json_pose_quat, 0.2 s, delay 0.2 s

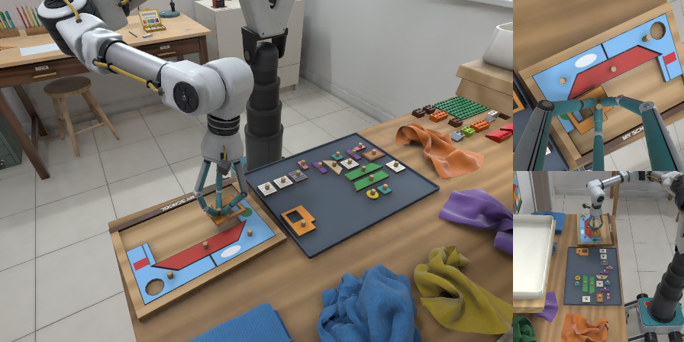R 466 -417 789, 2 -15 -99, -81 -59 7, 7, tips 0 -9 198, 8 5 199, -9 5 199. Base. Camera 912 -582 1288, -66 39 -64, 52 86 -1
{"arm": {"position": [0.466, -0.417, 0.789], "rotation": [0.063, 0.889, -0.451, 0.044], "gripper": 0.007, "thumb": [0.000, -0.009, 0.198], "index": [0.008, 0.005, 0.199], "middle": [-0.009, 0.005, 0.199]}, "base": [0.000, 0.000, 0.000]}

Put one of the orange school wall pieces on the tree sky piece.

{"arm": {"position": [0.461, -0.433, 0.767], "rotation": [0.065, 0.871, -0.485, 0.037], "gripper": 0.000, "thumb": [0.000, 0.002, 0.194], "index": [-0.010, -0.004, 0.191], "middle": [0.009, -0.005, 0.191]}}
